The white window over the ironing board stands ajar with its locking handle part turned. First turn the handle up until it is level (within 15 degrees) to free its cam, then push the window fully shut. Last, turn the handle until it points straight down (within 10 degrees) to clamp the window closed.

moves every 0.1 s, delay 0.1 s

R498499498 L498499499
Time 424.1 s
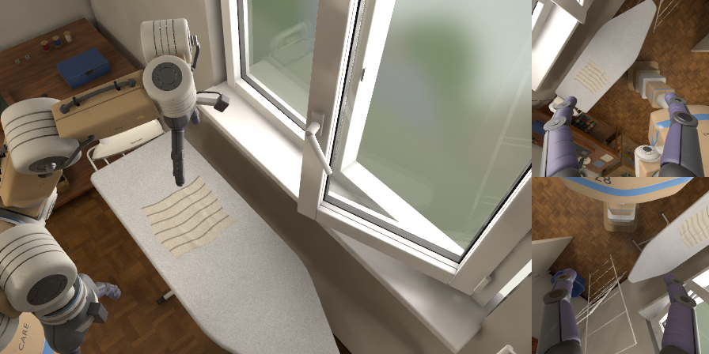C553 R441665301500600500509500600126t500426646i500574647e391620257 L464666392500600500491500400126t500575646i500426647e418625361

L499500501501501501500
L500501504502504503500
L501503509504507506500
L503506514506511509500e519512499
L505509520508515513500e527520498
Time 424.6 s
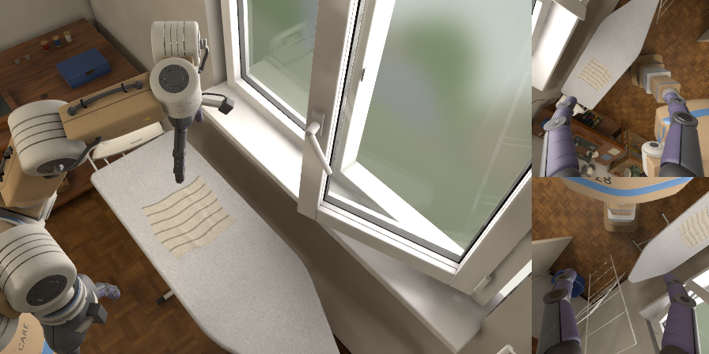C553 R441665301500600500509500600126t500426646i500574647e391620257 L464667395493600504483502401126t500575646i500426647e420626362

L507512525510519517500e531525499
L510514529512521521500
L512515532514523525500
L514516532515523529500
L516515529516522532500
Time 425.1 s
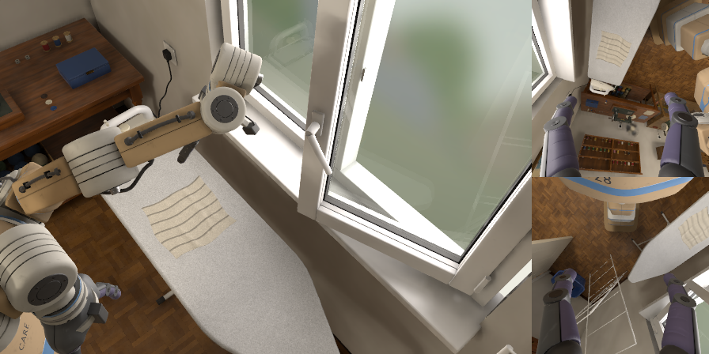C553 R442665301500600500509500600126t500426646i500574647e391620257 L470674411463588531447507416126t500575646i500426647e436639361

L517514524518521536500
R498499499 L518513520519520539500
L519511513520517541500
L518510508520514542500
L517510503521512543500
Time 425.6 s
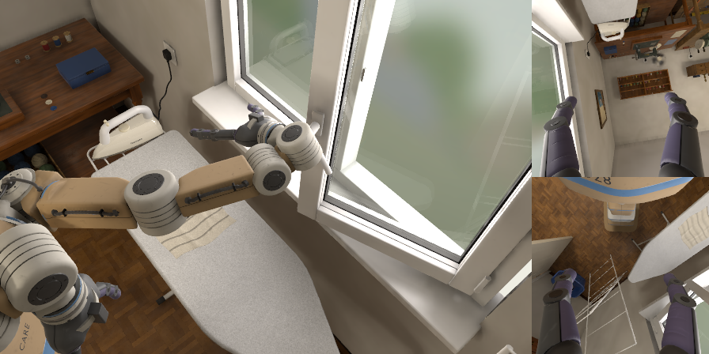C553 R442665301500600500509500600126t500426646i500574647e391620257 L480680423436534569423483438126t500575646i500426647e451668362

L517509499521510544500
L517508495520507543500
L519508492521506543500e497551507
L519508490520506541500e492547499
L518508489519506540500e485552491
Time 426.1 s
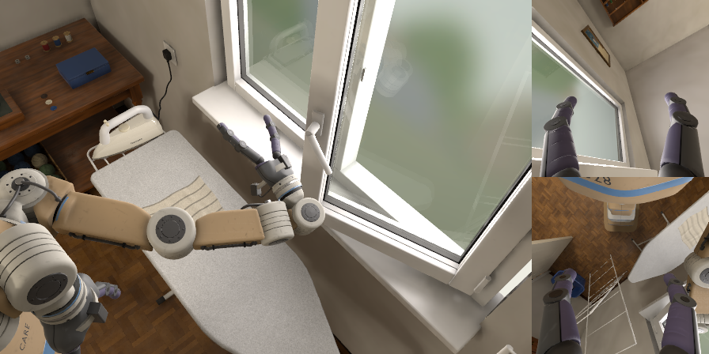C553 R441665302500600500509500600126t500426646i500574647e391620257 L491683422452458577442450436126t500575646i500426647e453698364

L515506488516507536500e479554487
L512505487512508531500e474552489
L509505486507509526500e470550492
L508506485504510523500
L508506485501511522500
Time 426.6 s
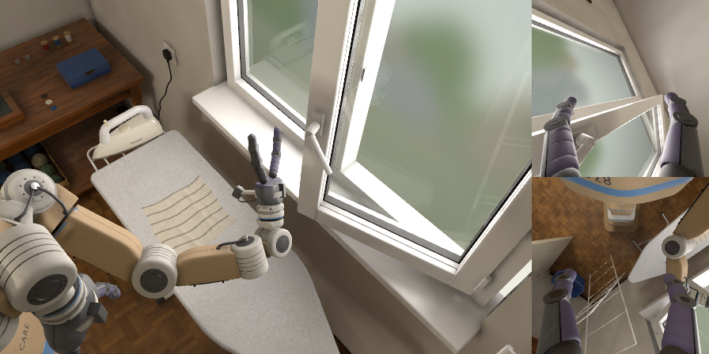C553 R441665301500600500509500600126t500426646i500574647e391620257 L500687416497426567465438430126t500575646i500426647e441726358

L510505484498513522500
L512505484495514522500
L515505484493516521500e475522507
L517504485491517521500e483515508
L519504486489517521500e490509508
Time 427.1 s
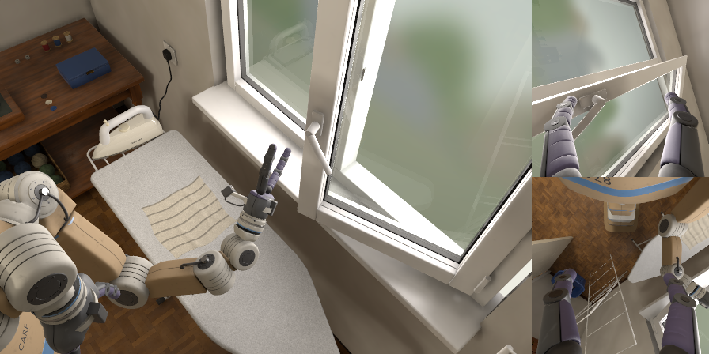C553 R441665301500600500509500600126t500426646i500574647e391620257 L509691409542439567477421443126t500575646i500426647e424744359

L519503487488516519500e498502503
L520501488488515517500
L518500489489513515500
L516499491490511513500
L512499493492509510500e512491499
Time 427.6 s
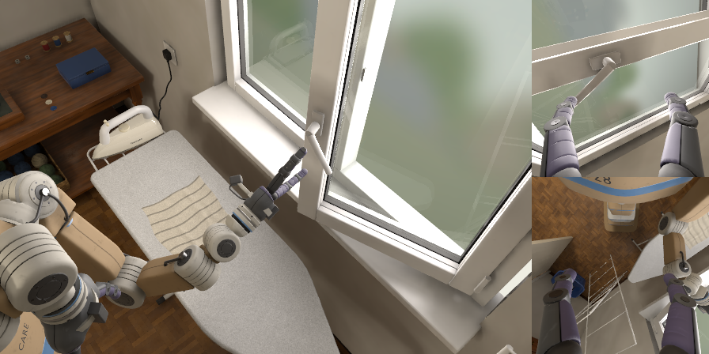C553 R442666301500600500509500600126t500426646i500574647e391620257 L520694403573471562492407465126t500575646i500426647e423745359

L508498494495506507500e510493502
L504498497497504504500
hold
hold
hold
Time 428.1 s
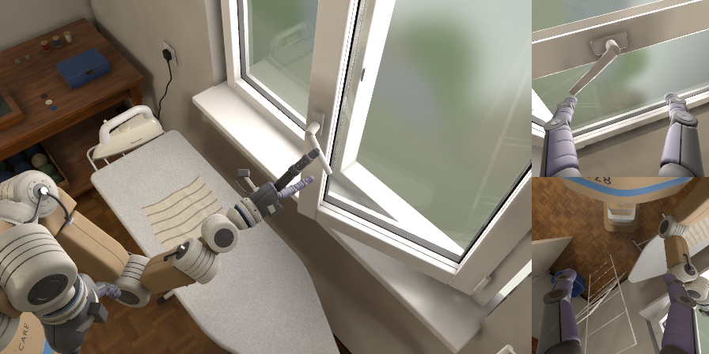C553 R441665302500600500509500600126t500426646i500574647e391620257 L524694402580482557498404472126t500575646i500426647e426742359

hold
L498498498
L497497497
L497496498
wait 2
L500499504
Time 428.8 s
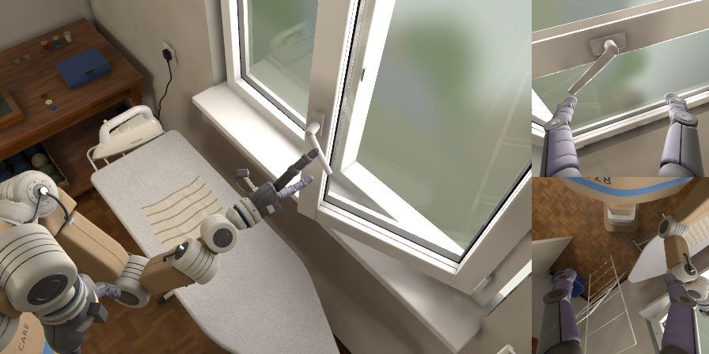C553 R441665301500600500509500600126t500426646i500574647e391620257 L524693401580482557498404472126t500575646i500426647e426742358

L502500510
L506501518
L509501524
L512500526499500501500
L513499523
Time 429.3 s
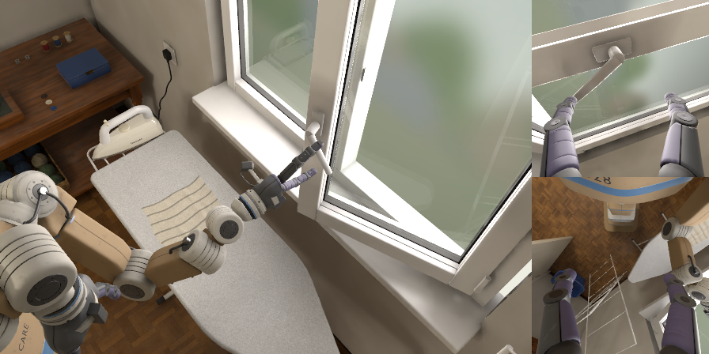C553 R441665301500600500509500600126t500426646i500574647e391620257 L527694408580482557498404472126t500575646i500426647e428742363

L513497516
L513497507
L513494498
L513492492
L515488487501501500500
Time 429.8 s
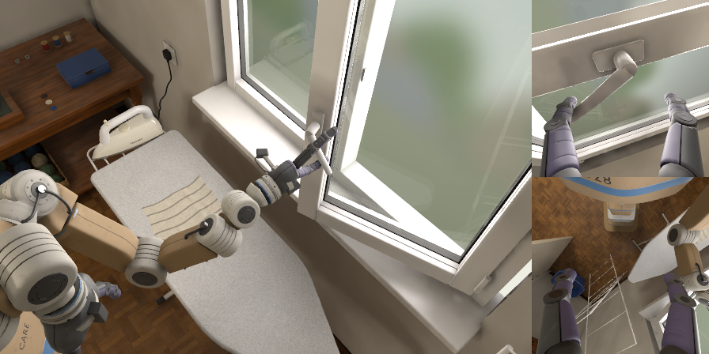C553 R441665302500600500509500600126t500426646i500574647e391620257 L535694416580483558499404473126t500575646i500424646e434738368

L519485484500502499500i500507503
L523481481500503498500i500512506
L523478480i500516507
L520475482i500519509
L516471484499502497500i500523510e514478500
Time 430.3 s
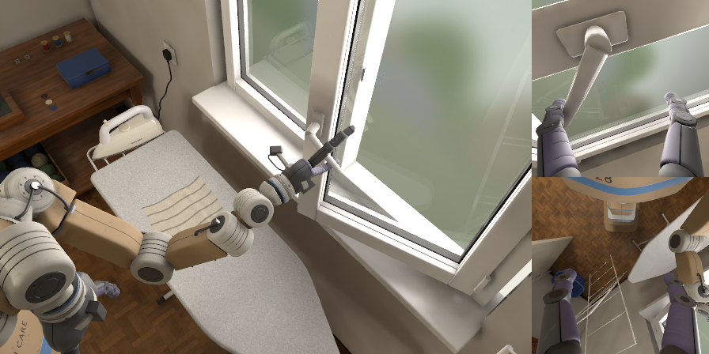C553 R441665302500600500510500600126t500426646i500574647e392620256 L542688412581484557502404471126t500575646i500413640e440730366

L511469488499503496500i500526511e513480501
L507469491i500528512e511482500
L504471492i500531512
L502473493i500533513
L501477494i500534512
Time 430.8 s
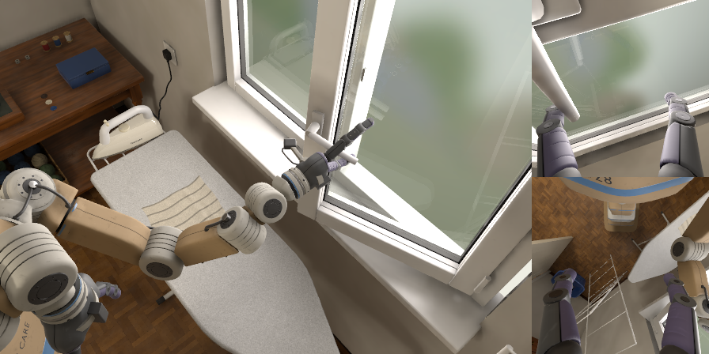C553 R442665302500600500509500600126t500426646i500574647e391620256 L548678408582485555500404472126t500575646i500415641e446721365

L499481496i500534512
L498485497i500533510
L497487497501501498500i500532510
R497499498 Li500532509
hold
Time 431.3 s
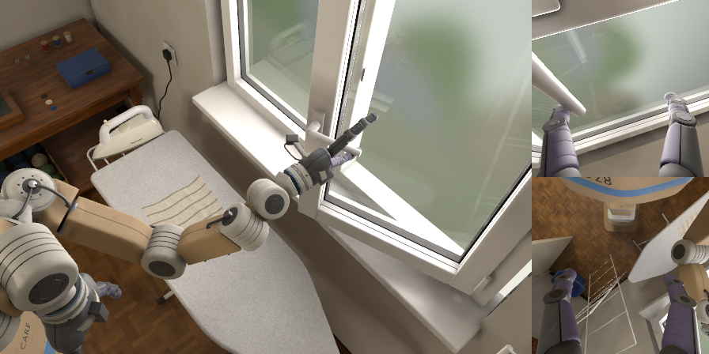C553 R442665302500600500509500600126t500426646i500574647e391620256 L549675408582485555500404473126t500574646i500423645e447719364

L498488497i500533509
L499488500502501498500
L501488505502503498500i500534509
L506487514502505497500
L511488523502506497500i500534509
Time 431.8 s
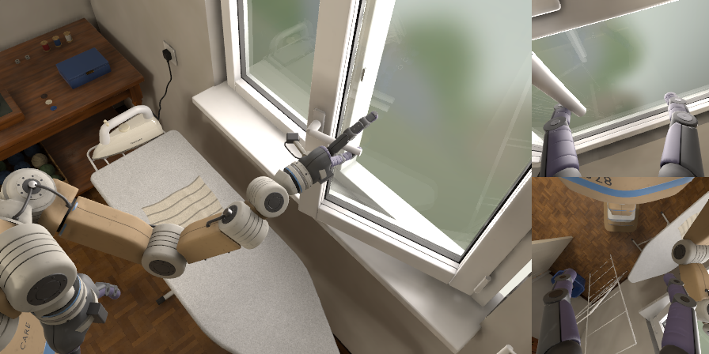C553 R441665301500600500509500600126t500426646i500574647e391620256 L550675409583485554500404473126t500574646i500424645e447719366

L515488529503507497500i500535509
L518488530504509497500
L518487528503509497500i500535508
L517487524503507497500
L514486518503505498500
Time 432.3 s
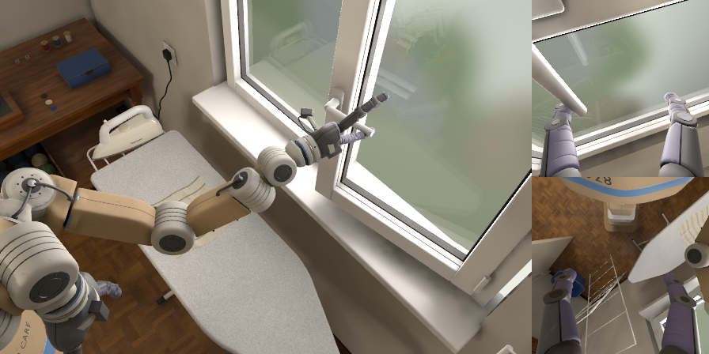C553 R442665302500600500509500600126t500426646i500574647e391620256 L559675424589483543495404472126t500574646i500426646e449716379

L510486512502504498500
L506486508
L503486504
L502486502i500531507
L501486501
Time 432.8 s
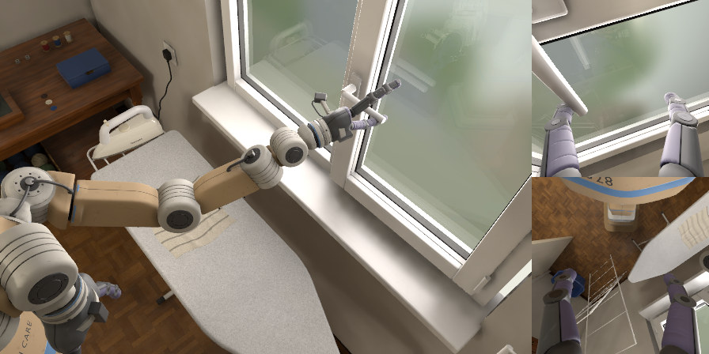C553 R442665302500600500509500600126t500426646i500574647e390619255 L566676432591483538494404472126t500574646i500427647e451709387

L501486501
L501486501i500530507
L501486501
L500486501
L500486501
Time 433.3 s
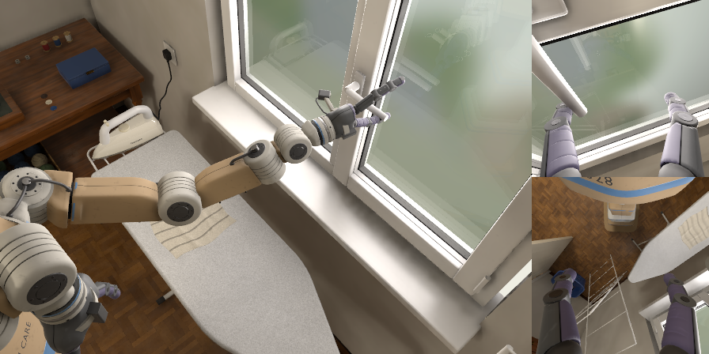C553 R441665301500600500509500600126t500426646i500574647e390619256 L568675434591484538494404472126t500574646i500427646e452704389

Li500530508
hold
hold
L497490502502501498500
L497496505502501499500
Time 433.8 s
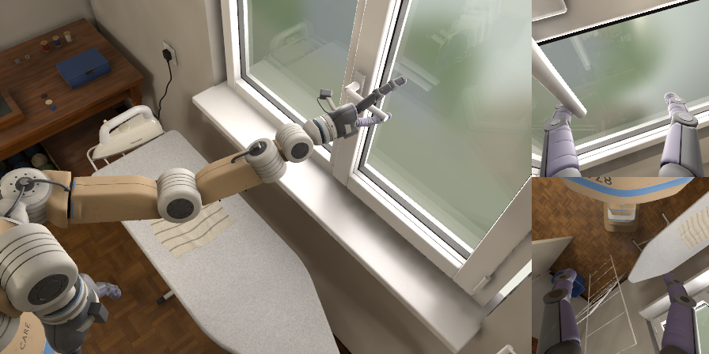C553 R442665301500600500509500600126t500426646i500574647e391620256 L568676434591484539495404473126t500574646i500426646e453702389

L496507510500500503500
L495518513498500507500i500525506
L493531515496501512500i500516503
L492542513494501515500i500501500
L491541508493501516500i500479495
